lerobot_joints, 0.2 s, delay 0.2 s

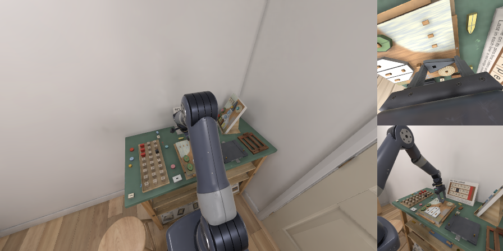R joints 3 46 78 -22 56 -81, 563 -99 66, 0 -31 -95, 100 1 0, 71. Torso joints 517. Base. Camera 21 124 702, 71 -26 -65, -35 -94 0
{"j1.pos": 3.4, "j2.pos": 46.5, "j3.pos": 78.3, "j4.pos": -22.0, "j5.pos": 55.9, "j6.pos": -81.4, "grip.pos": 65, "t1.pos": 517.4, "forward.pos": 0.0, "left.pos": 0.0, "turn_left.pos": 0.0}

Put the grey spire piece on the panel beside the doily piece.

{"j1.pos": 4.2, "j2.pos": 46.7, "j3.pos": 78.7, "j4.pos": -22.4, "j5.pos": 55.5, "j6.pos": -81.0, "grip.pos": 56, "t1.pos": 517.4, "forward.pos": 0.2, "left.pos": -0.2, "turn_left.pos": 0.0}
